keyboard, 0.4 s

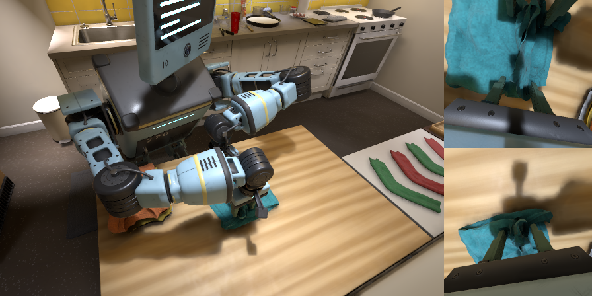R 88 599 373, -4 100 7, -88 0 -47, 52. L 24 604 481, 9 98 -18, -89 0 -46, 50. Base. Camera 648, 3 68 73, 100 -4 0

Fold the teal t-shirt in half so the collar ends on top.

R> x8 L> x11
